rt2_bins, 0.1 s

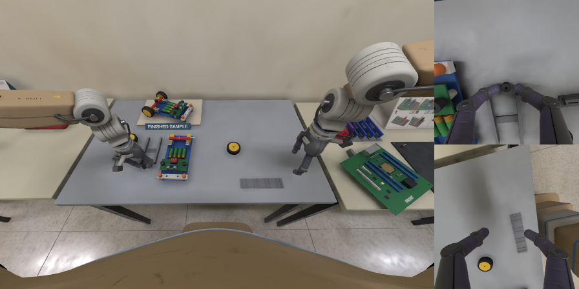R 340 -266 936, 0 0 -100, -97 26 0, 63, tips 0 -40 146, 0 39 146. L 379 310 822, 0 0 -100, 7 100 0, 25, tips 0 21 146, 0 -20 146. Base. Head 0 54. Camera 94 0 1374, 58 0 -81, 0 -100 0

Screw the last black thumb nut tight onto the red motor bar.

0 128 128 128 128 128 128 146 128 128 128 128 128 128 128 128 128 128 128 128 220 128 128 128 128 128 128 128 128 128 128 128
